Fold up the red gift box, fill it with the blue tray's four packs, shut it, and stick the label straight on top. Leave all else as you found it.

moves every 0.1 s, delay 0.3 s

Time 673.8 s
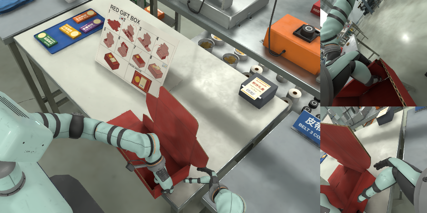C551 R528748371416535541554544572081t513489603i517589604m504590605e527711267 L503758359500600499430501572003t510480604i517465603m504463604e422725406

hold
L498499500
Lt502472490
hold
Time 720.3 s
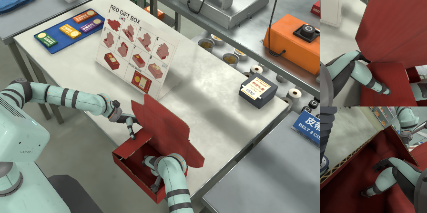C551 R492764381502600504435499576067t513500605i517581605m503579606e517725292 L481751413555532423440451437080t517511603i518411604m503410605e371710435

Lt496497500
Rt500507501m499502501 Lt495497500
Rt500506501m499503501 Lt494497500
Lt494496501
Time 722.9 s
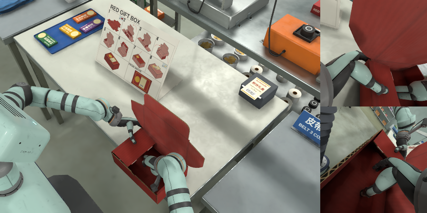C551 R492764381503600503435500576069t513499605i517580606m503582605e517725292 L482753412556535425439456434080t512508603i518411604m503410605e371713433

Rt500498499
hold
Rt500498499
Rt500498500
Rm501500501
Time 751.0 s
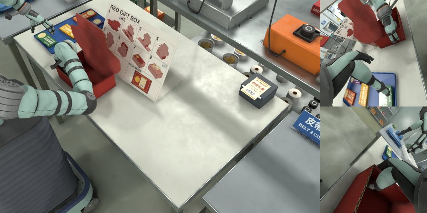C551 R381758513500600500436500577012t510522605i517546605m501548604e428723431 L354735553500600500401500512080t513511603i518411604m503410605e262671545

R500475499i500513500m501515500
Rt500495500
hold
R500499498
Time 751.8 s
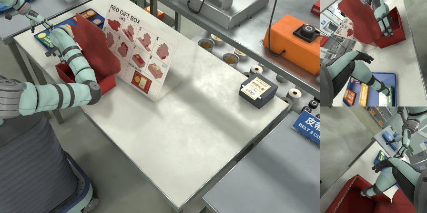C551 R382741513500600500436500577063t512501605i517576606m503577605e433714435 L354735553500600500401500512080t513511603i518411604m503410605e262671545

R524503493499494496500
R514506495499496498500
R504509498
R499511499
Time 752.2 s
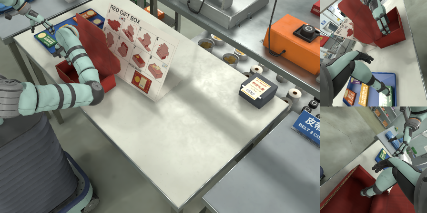C551 R390741511505600499431505572063t512501605i517576606m503577605e437712433 L354735553500600500401500512080t513511603i518411604m503410605e262671545

R499511499500500499500
R501511498i501501500
Ri502500500
hold
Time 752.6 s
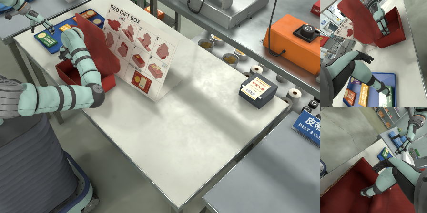C551 R393744510506600499428505570063t512501605i517576606m503577605e437713431 L354735553500600500401500512080t513511603i518411604m503410605e262671545

R501510499
Ri502498501m501498501
Ri503498501
R502508497 L500499499500501500500t500496501i500507501m500503500
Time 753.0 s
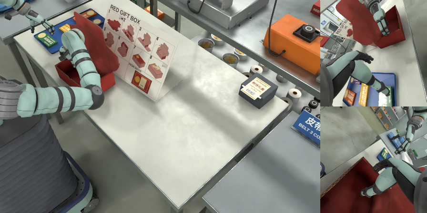C551 R393744510505600500428503570065t512501605i516578605m503578605e437714430 L354735553500600500401500512080t513511603i518411604m503410605e263672545

R504497495497501497500m500497501 L499499495501508499500t500490501i500510501m500508500
R507486491497502497500i502497501 L498499491501515498500t500488501m500512500
R514483483498505498500 L497498489501518498500t500495501i500502500m501500500
R523488474499507499500i499500500m500501500 L496498487502518498500t500493501i500508501m500502500
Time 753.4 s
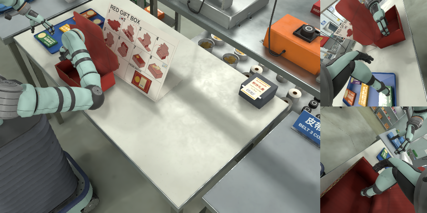C551 R393744511505600501428503570065t512501605i517578605m504578605e437714430 L354735553500600500401500513080t513510603i518413604m503411605e263672545

R526493469500508500500e516501467 L496498486502518498500t500504499i500503501m500503500
R527496469501509501500 L497499487502518498500t500499499i500501500
R527497471500509501500 L497500488501518498500t500500499m500504500
R527497472500508501500 L497500489501518498500t500498499m500502500
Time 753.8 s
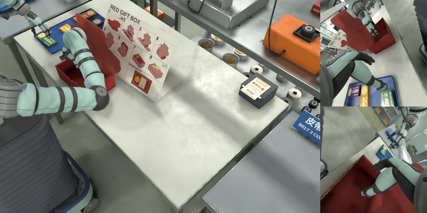C551 R400740504507600498434506575062t512501605i519576606m504576606e443710424 L353735549504600502407503537068t513500605i518422605m504417605e262673544

R527497472500508501500 L496500490501518498500t500492501i500507501m500504500
R527497471500509500500 L496500489502518499500t500499500i499500500m499500500
R527497470500509500500 L497499488502518499500t500501500i500499500m500499500
R527497470500508501500e502496463 L497499488502518498500
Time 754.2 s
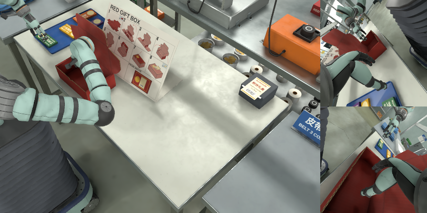C551 R412739491505600498444504583063t512501605i518576606m504577605e449710407 L352735544508600503421505561064t513499605i518423605m504423605e263677545

R526497471500508501500 L496500489501517498500
R526497471500508501500 L496500489501518498500
R527497471500509501500 L496499489502518498500
R527497472500509500500 L497499489502518498500
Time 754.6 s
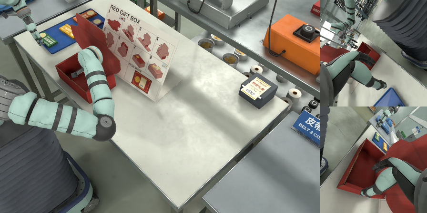C551 R424738478504600498455503589063t512501605i518576606m504577605e451708390 L351736540511599503441504581061t513498605i518424606m503423605e264680546

R527497471501508500500 L497500489501518499500
R526497471501508501500e493489467 L496500489501518499500
R526497471500509501500e492489470 L496499489501518498500
R526497471500509500500 L497499489502518498500
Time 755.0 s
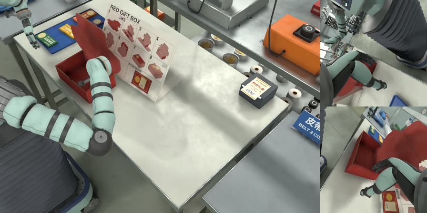C551 R434737468502600499466502594063t512501605i518576606m504577605e451703374 L349736536515599502462504592062t513498605i518423606m504423605e267683546

R527497471500508500500 L497500489502518498500
R527497471500508501500 L496500490501517498500
R526496472500509501500 L496500490501518498500
R524497474500508500500 L496500490501517498500
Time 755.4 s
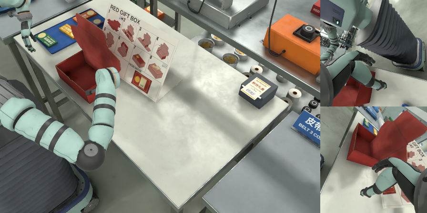C551 R446736455501600499479501598063t512501605i518576606m504577605e447697359 L348736531518598499489503599062t513498605i518423606m504423605e270686548

R515498483500505500500 L498499494501510499500
hold
hold
hold
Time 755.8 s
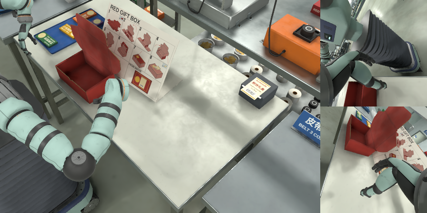C551 R459735441500600500493500600063t512501605i518576606m504577605e443690349 L347737526521598496520500598062t513498605i518423606m504423605e274688549

hold
hold
L498499500
hold
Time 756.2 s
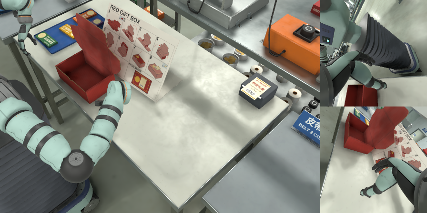C551 R461735440500600500494500600063t512501605i518576606m504577605e442689348 L347737526520598495522500598062t513498605i518423606m504423605e274688549

hold
hold
B500502498
B499510492
B498520483
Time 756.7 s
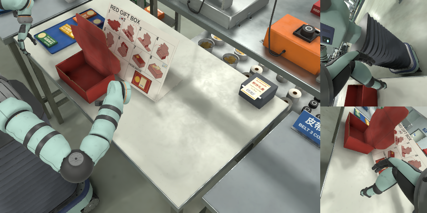C551 R461735440500600500494500600063t512501605i518576606m504577605e442689348 L347737526520598495522500598062t513498605i518423606m504423605e274688549

R495497502 B497531474
B496540466
B496548459
B496555453
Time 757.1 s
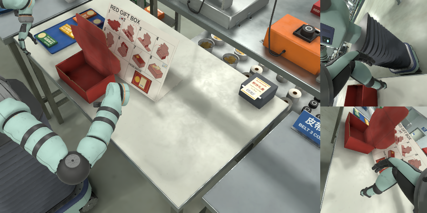C551 R459735439499600500497500600063t512501605i518576606m504577605e437689348 L347737528520598495525500597062t513498605i518423606m504423605e274688554

B496560449
L500499500 B495564445
B495566444
B496566444
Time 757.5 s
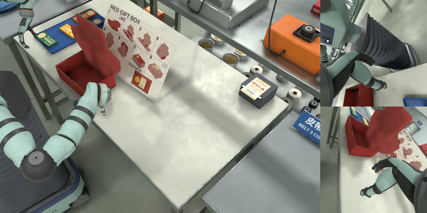C551 R443735438500600500509500600063t512501605i518576606m504577605e412689350 L343737540519598493536500593062t513498605i518423606m504423605e275688574

B496564446
B496560448
B496555452
B496549458
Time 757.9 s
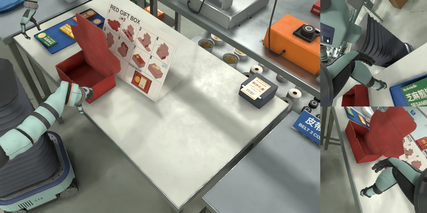C551 R425735439500600500524500597063t512501605i518576606m504577605e377689358 L342737555518598490550500587062t513498605i518423606m504423605e280688602

B496541466
B497531474
B498521482
B499511490
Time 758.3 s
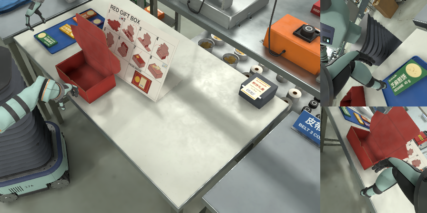C551 R408735444500600500538500592063t512501605i518576606m504577605e349689369 L343737571516598487562500578062t513498605i518423606m504423605e289688625

hold
hold
hold
hold
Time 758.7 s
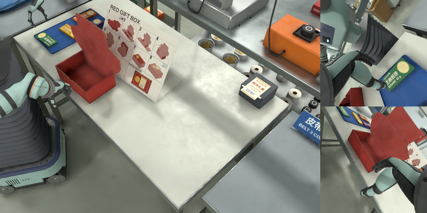C551 R399735447500600500545500589063t512501605i518576606m504577605e337689375 L344737578515598485568500573062t513498605i518423606m504423605e294688634

hold
hold
hold
hold
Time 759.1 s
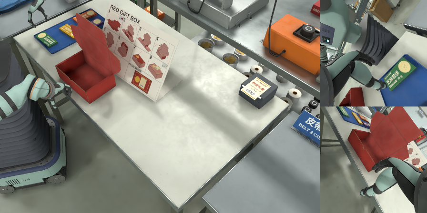C551 R400735445500600500545500589063t512501605i518576606m504577605e338689375 L345737577515598486568500573062t513498605i518423606m504423605e293688634

L499502499
L499518500
L500535501
L500541501
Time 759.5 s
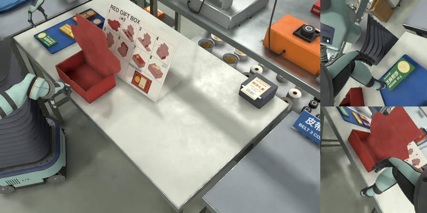C551 R400735446500600500545500589063t512501605i518576606m504577605e338689375 L344737577515598486568500573062t513498605i518423606m504423605e293688634

L499538500
L499531500
L500523500
L502512503
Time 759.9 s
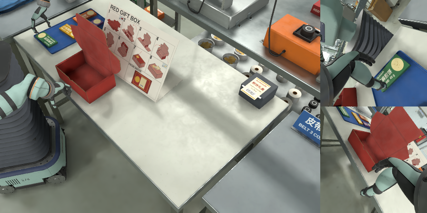C551 R400735446500600500545500589063t512501605i518576606m504577605e338689375 L345750577515598485568501573062t513498605i518423606m504423605e293696632

L505503507
L503500505
L500502500
L499504499
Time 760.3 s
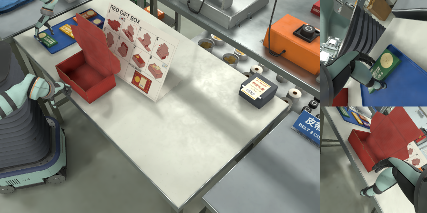C551 R400735446500600500545500589063t512501605i518576606m504577605e338689375 L345761578515598486568500573062t513498605i518423605m504423605e293703629

L499505499
L499503500
hold
hold
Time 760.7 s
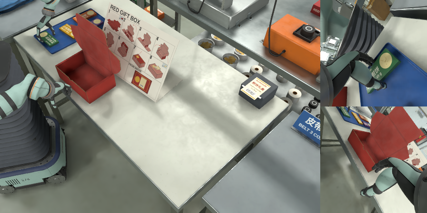C551 R400735446500600500545500589063t512501605i518576606m504577605e338689375 L346762579515598486568500573063t513498605i518423605m504423605e294704629

Lt500499500i500502500m500503500
Lt500497500i500504500m500505500
Li500504500m500505500
L499499500t500496500i500505500m500505500
Li500505500m500505500
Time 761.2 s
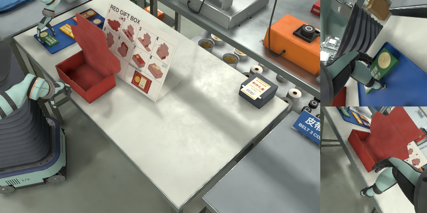C551 R400735446500600500545500589063t512501605i518576606m504577605e338689375 L346763579515598486568500573061t513498605i518424605m504424605e293704629

Lt500496500i500505500m500505500
L499499500t500501500i500505500m500499500
Li500505500m500499500
Lt500497500i500501500m500502500
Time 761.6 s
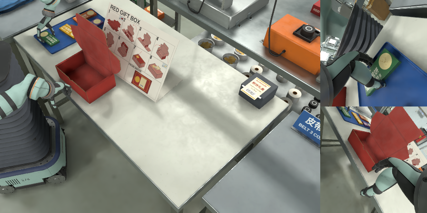C551 R400735446500600500545500589063t512501605i518576606m504577605e338689375 L346763579515598486568500573054t513495605i518428605m504429605e293704629

Lt500491500i500503500m500504500
L499496500t500487499i500505499m500505499
L499483500i500506500
L501469498500499500500t500488499i500507499m500505499
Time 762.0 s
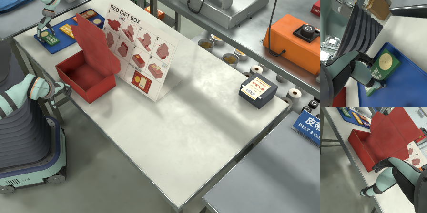C551 R400735446500600500545500589063t512501605i518576606m504577605e338689375 L346763579515598486568500573053t513496605i518430605m504429606e293704629

L507469487500493500500
L513476476500487500500
L517483470500483500500t501489500i500507500m500505499
L519488467500482500500
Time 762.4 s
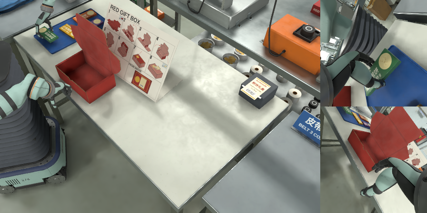C551 R400735446500600500545500589063t512501605i518576606m504577605e338689375 L347755578516598486566500575050t513493604i518431605m504430605e294700630

L519489466500482500500
L518489466500481500500
L518488466499481500500
L518488466499481500500
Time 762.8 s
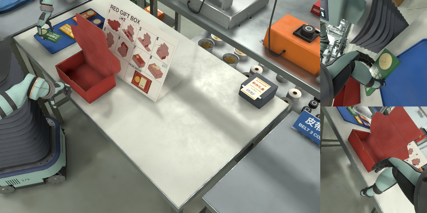C551 R400735446500600500545500589063t512501605i518576606m504577605e338689375 L354749567518598491548499587050t513493605i518431605m504430605e300701629

L519488467499481500500e523510486
L519488466499481500500e525510484
L519489466500481500500e527507482
L519489467500481500500e528505480
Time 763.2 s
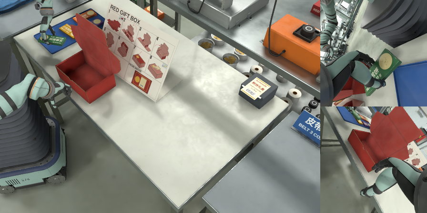C551 R400735446500600500545500589063t512501605i518576606m504577605e338689375 L364744550519598497518499598050t513493605i518431605m504430605e309704625

L519490467500481500500
L520491467500482500500
L520492468500482499500
L520494468500481499500
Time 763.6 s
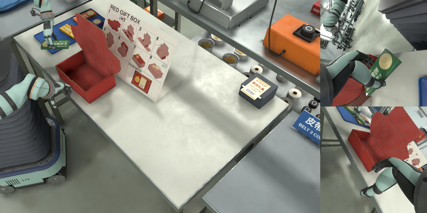C551 R400735446500600500545500589063t512501605i518576606m504577605e338689375 L372740536518598503490499599050t513493605i518431605m504430605e321707617

L521496468500481499500
L521497469500481499500e523507465
L522499470500481498500
L523501470500481498500
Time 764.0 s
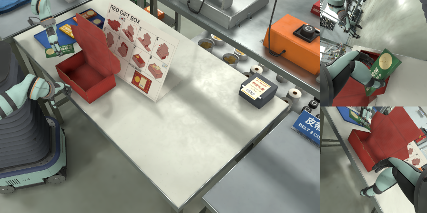C551 R400735446500600500545500589063t512501605i518576606m504577605e338689375 L382737521516598508462499593050t513493605i518431605m504430605e334708606

L523504471501481498500
L522505473501483497500
L513503484500489497500
hold
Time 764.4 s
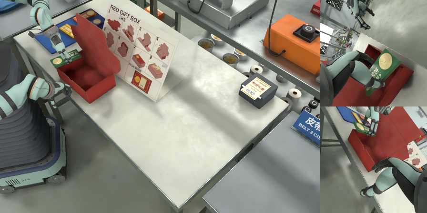C551 R400735446500600500545500589063t512501605i518576606m504577605e338689375 L392738508514598513438499578050t513493605i518431605m504430605e343710590

L499499501
hold
hold
hold
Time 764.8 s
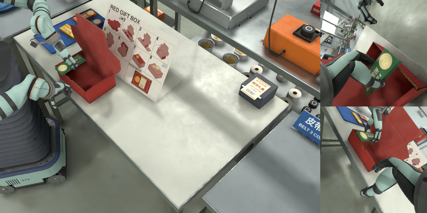C551 R400735446500600500545500589063t512501605i518576606m504577605e338689375 L397739502515598515428500569050t513493605i518431605m504430605e347711580

L517503507
L532509512
L525522510500500500500
L511533506
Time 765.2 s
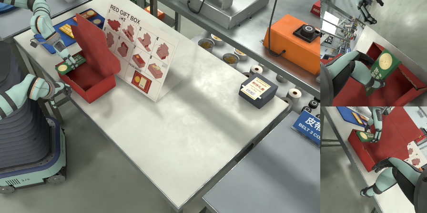C551 R400735446500600500545500589063t512501605i518576606m504577605e338689375 L398739502515598515428500569050t513493605i518431605m504430605e347711579

L503538503
L499536501
L498529500
L499520501
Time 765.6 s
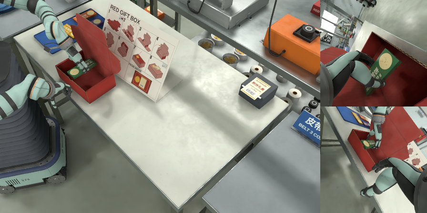C551 R400735446500600500545500589063t512501605i518576606m504577605e338689375 L407751506514598515428500569050t513493605i518431605m504430605e346712578

L499510501
hold
hold
hold
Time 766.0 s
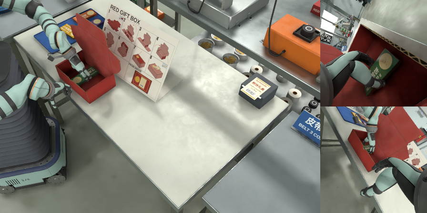C551 R400735446500600500545500589063t512501605i518576606m504577605e338689375 L407763506515598515428500569050t513493605i518431605m504430605e343718577

hold
hold
L499498501
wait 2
L499498501t500492500i499505500m500503500
Lt500497500i500502500m500501500
Lt500501500i500499500m500499500
Lt500501500i500499500m500499500
Lt500501500i500498500m500498500
Lt500502500i500498500m500497500
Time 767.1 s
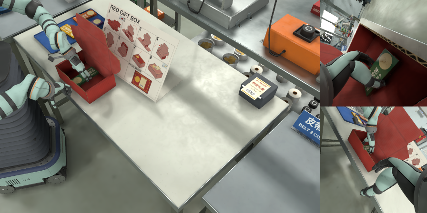C551 R400735446500600500545500589063t512501605i518576606m504577605e338689375 L407763506515598515428500569051t513494605i518431605m504430605e343718577

Lt500504500i500494500m500494500
Lt500504500
Lt500502500
Lt499500500
L499495501t500499500
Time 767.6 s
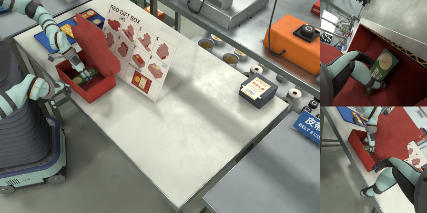C551 R400735446500600500545500589063t512501605i518576606m504577605e338689375 L407763506515598515428500569058t513497605i518427606m503426605e343718577

L498478501
L498460501
L497453503500502500500
L493455508501505500500
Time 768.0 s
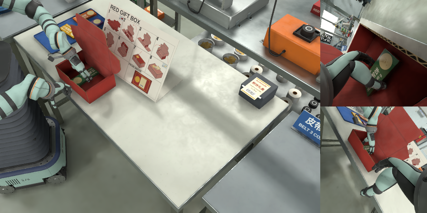C551 R400735446500600500545500589063t512501605i518576606m504577605e338689375 L407763506515598515428500569063t513499605i518423605m503423605e343718577

L487469517502510500500
L482484525502515499500
L479492530502517499500
L478494531503518500500
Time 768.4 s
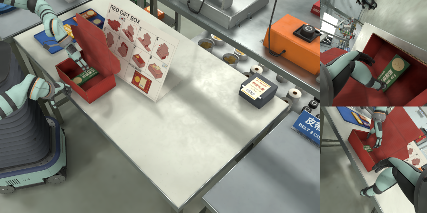C551 R400735446500600500545500589063t512501605i518576606m504577605e338689375 L406745507516598515430500572063t513499605i518423605m503423605e346711581

L478496531503518500500
L479496532502518500500
L480496533501518501500
L481497534501518501500
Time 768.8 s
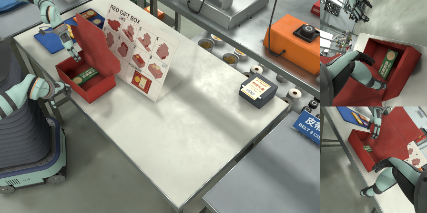C551 R400735446500600500545500589063t512501605i518576606m504577605e338689375 L398740519521597514450498587063t513499605i518423605m503423605e341708596

L481497535501518501500
L482498535500518501500
L483499536500518501500
L484499537500518501500
